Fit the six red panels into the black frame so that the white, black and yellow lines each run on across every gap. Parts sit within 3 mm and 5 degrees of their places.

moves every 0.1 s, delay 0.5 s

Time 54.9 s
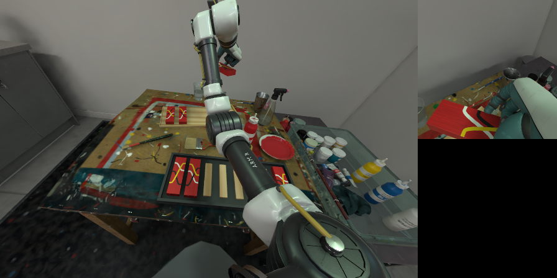C544 R520546419471585544584500555026t515519624i516573625m506545562r490543556l478542551e517568335 E461537

B507539440
B509543433
B510546427
B510548424
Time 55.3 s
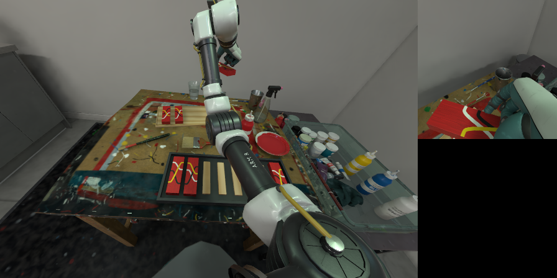C544 R520546419471585544584500555026t515519624i516573625m506545562r490543556l478542551e516568335 E461537

B510549422
B511549423
B511548424
B509545428
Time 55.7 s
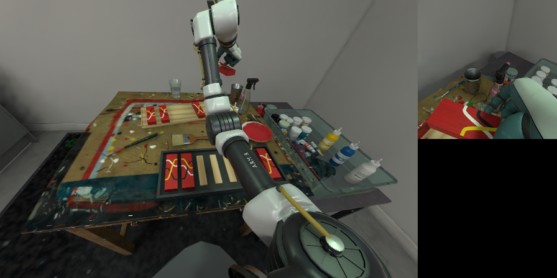C544 R520546419471585544584500555026t516518624i516573625m506545562r490543556l478542551e516568335 E461537

B508541434
B508538440
B506532450
B504527459
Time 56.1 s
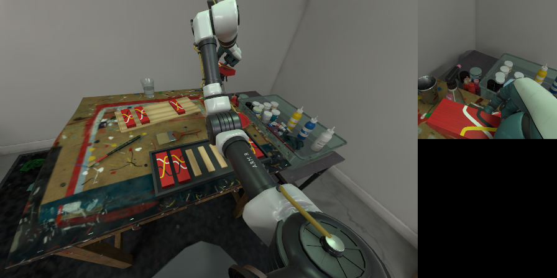C544 R520546419471585544584500555026t516519624i516573625m506545562r490543556l478542551e517568335 E461537

B503520469
B502513480
B501505491
hold
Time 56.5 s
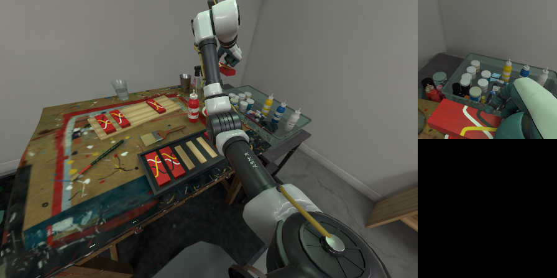C544 R520546419471585544584500555026t516518624i516573625m506545562r490543556l478542551e517568335 E461537

hold
hold
Rt501520496
hold
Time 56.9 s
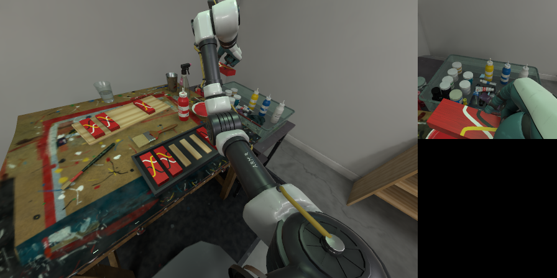C544 R520546419471585544584500555026t516519624i516573625m506545562r490543556l478542551e518568335 E461537

hold
R502505499
R507510495500499500500
R516521490500498500500
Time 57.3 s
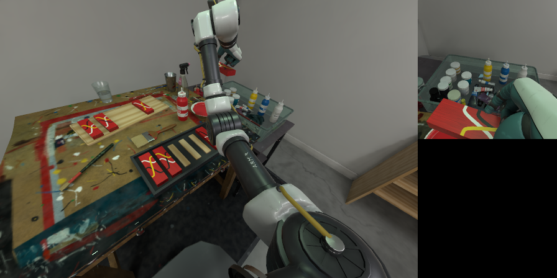C544 R520546419471585544584500555026t516519624i516573625m506545562r490543556l478542551e517568335 E461537

R522530485500497500500
R523542479500496499500
R520549475499495499500
R513555472499495499500
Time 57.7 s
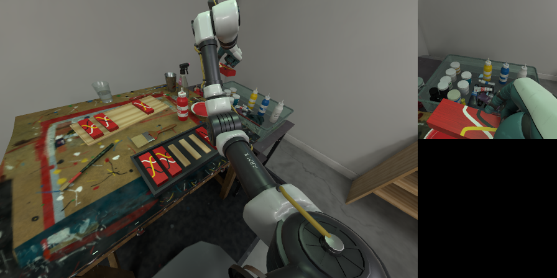C544 R521547418471585544584500555026t516519624i516573625m506545562r490543556l478542551e518569335 E461537

R506556472499495500500
R496557473499495500500
R490558475499496500500
R486559478499496500500t500520496
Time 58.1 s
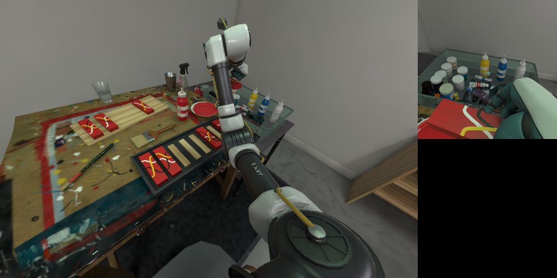C544 R530560411470585543581499558026t516519624i516573625m506545562r490543556l478542551e531583333 E461537

R484559480499497500500
R484553484500497500500
R486547487
R490534492500499500500
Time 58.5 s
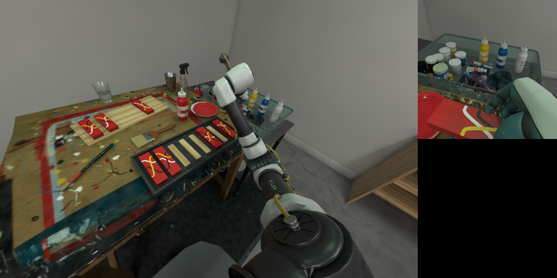C544 R532582400468585541577499563026t516519624i516573625m506545562r490543556l478542551e558599322 E461537

R493522496
R495511499
hold
hold
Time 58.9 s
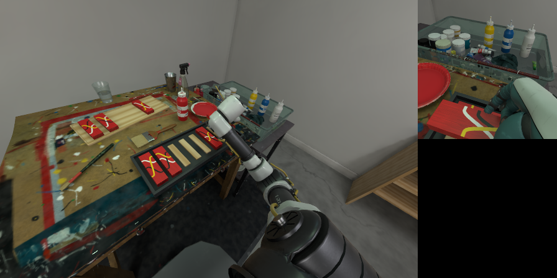C544 R527604392466586539575499567026t515519624i516573625m506545562r490543556l478542551e567609309 E461537

hold
R498504501500501500500
R498507501500501501500
R498509501500502501500
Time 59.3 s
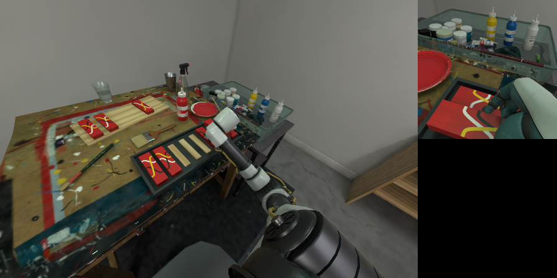C544 R525612390466586539574499567026t515519624i516573625m506545562r490543556l478542551e566615304 E461537

R498510501500502501500
R498510501
R498509501
R498508501
R497508501
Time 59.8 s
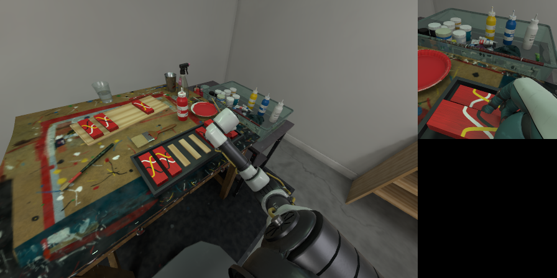C544 R525613390465585539575500566026t515519624i516573625m506545562r490543556l478542551e566615303 E461537

R498508501t503520496
R498507501
R498506501
hold
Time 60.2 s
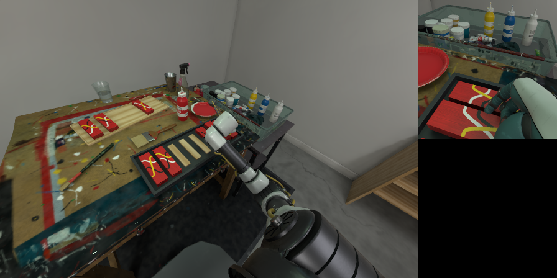C544 R525616390465585539576501565026t515519624i516573625m506545562r490543556l478542551e566616301 E461537

hold
Rt501515497i501486497
Rt500505499i500495499
Rt500499500i500501500
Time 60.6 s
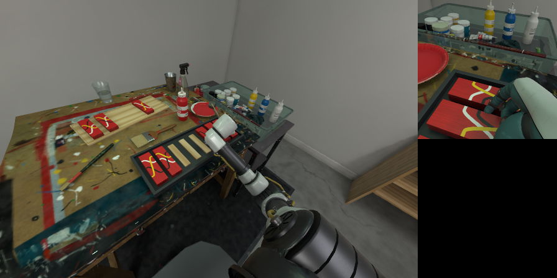C544 R525619390465585540576500565026t515519624i516573625m506545562r490543556l478542551e566617300 E461537

Rt500498500i500502500
hold
Rt500499500
Ri500501500
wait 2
R498495500t500499500
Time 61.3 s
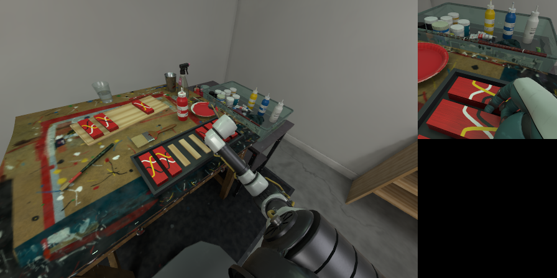C544 R525619390465585540576501565029t516516624i515574625m506545562r490543556l478542551e566618300 E461537

R498487500i500502500
R497471501499497499500
R495460502498493498500t500495500i500506500m500499504r500499504l500499503
R490451503496483495500t500496500m500498507
R485451504494473492500m500499508r500498507l501498506
R482458504493466489500m500499507
R481468504494464488500m500500505r500500503l500500503
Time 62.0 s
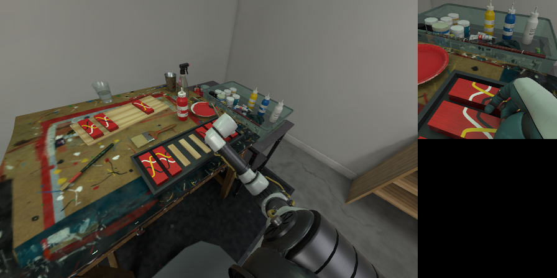C544 R525617390465585539576501565030t516516624i515576625m506545562r490543556l478542551e566617301 E461537

R480478504495464487500r500500502l500500502
R479483504497465487500r500500502l500500502
R478487503499465487500m500500501
R478489503501464486500r500500502
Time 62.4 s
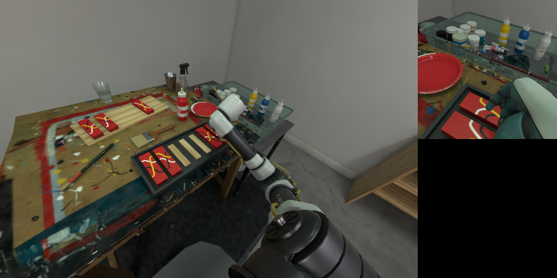C544 R522600390464589527560500580035t515512624i515581625m506544569r490542560l478540554e569606311 E461537

R478492502502464486500r500499501
R477494501504464487500
R477496501506464487500
R477497500507464488500
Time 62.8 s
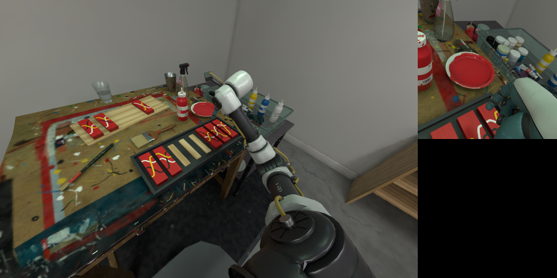C544 R516589390472596504515501599036t515512624i515581625m506544574r490541564l478540558e564598320 E461537

R476499499508464489500
R475501499510463490500
R474501499511463491500
R474501499512464493500
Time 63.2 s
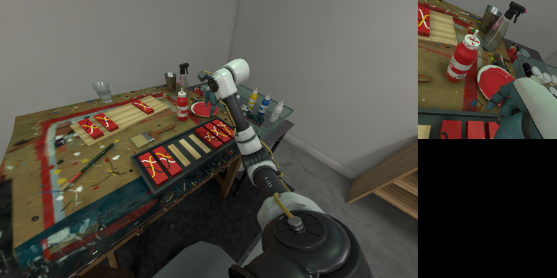C544 R509586390491599496467500594036t515512624i515581625m506543574r490540566l478540559e551597325 E461537

R473502498512464494500
R472502498513464496500
R469501498514464498500
R466502498514464500500
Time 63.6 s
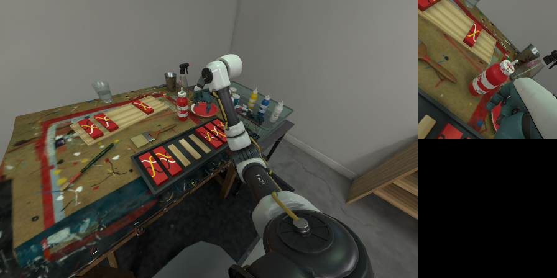C544 R501585390506600506425500566036t515512624i515581625m506543574r490540566l478540559e540596327 E461537

R461502498514464501500
R457502499513465502500
R454502500511470503500
R454502500509476504500
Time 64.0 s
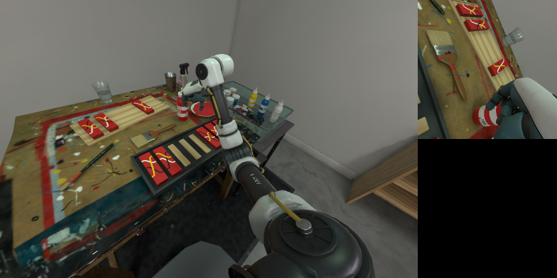C544 R491585390506596526403500522036t515512624i515581625m506543574r490540566l478540559e534596327 E461537

R464501500505485503500
R476501500503493501500
R488501501501498500500
hold
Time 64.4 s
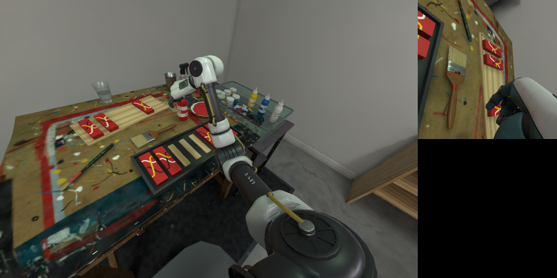C544 R475585389488590543404500474036t515512624i515581625m506543574r490540566l478540559e526595327 E461537

R498501501
hold
hold
B501500504
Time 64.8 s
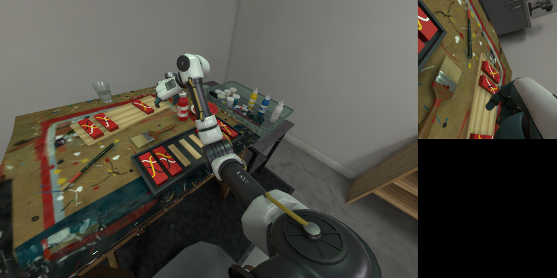C544 R461585389475585546412500452036t515512624i515581625m506543574r490540566l478540559e516592326 E461537

B505499515
B511498532
R497503503500500500500 B516498547
B520497558
B523497565
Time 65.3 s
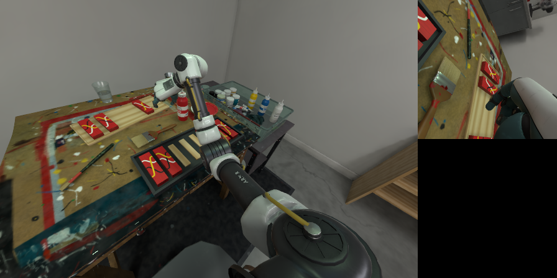C544 R460585389474585546413500451036t515512624i515581625m506543574r490540566l478540559e515591326 E461537

B523497567
B522498566
B519498558
B516498548
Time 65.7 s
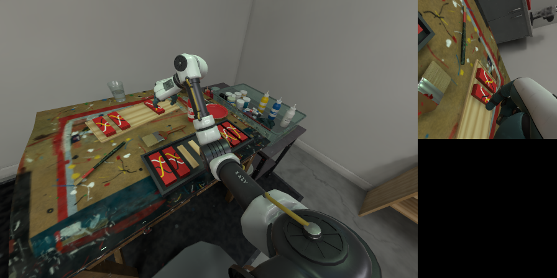C544 R460585390474585546413500451036t515512624i515581625m506543574r490540566l478540559e514591327 E461537

B511498532
B505499516
hold
hold
